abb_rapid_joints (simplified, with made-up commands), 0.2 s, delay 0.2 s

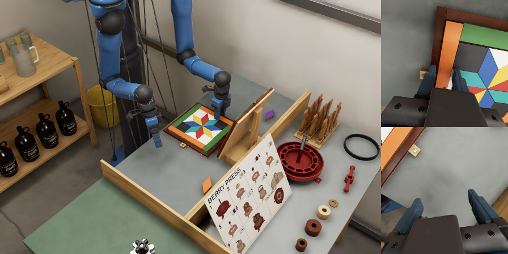R joints 12 -22 138 2 -99 -63, 344 -263 113, 30 -3 -95, 75 -61 25, 94. L joints -18 1 106 0 -107 18, 418 104 39, 0 0 -100, 0 -100 0, 35. Torso joints 744. Base. Camera 1226 -1112 1349, -46 56 -69, 77 64 0
T_ROB_R: MoveAbsJ [11.8,-21.5,138.1,2.0,-99.5,-63.0], v10, fine, tool0;
T_ROB_R: g_MoveTo 93.9;
T_ROB_L: MoveAbsJ [-18.1,0.7,106.1,0.1,-106.8,18.2], v10, fine, tool0;
T_ROB_L: g_MoveTo 35.2;
Set_torso [744.2];
Set_base [0.0,0.0,0.0];

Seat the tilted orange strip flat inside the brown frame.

T_ROB_R: MoveAbsJ [11.8,-21.6,138.2,2.0,-99.4,-63.0], v10, fine, tool0;
T_ROB_L: MoveAbsJ [-17.4,0.0,112.0,-0.6,-111.2,17.2], v150, fine, tool0;
Set_base [0.1,0.0,0.0];
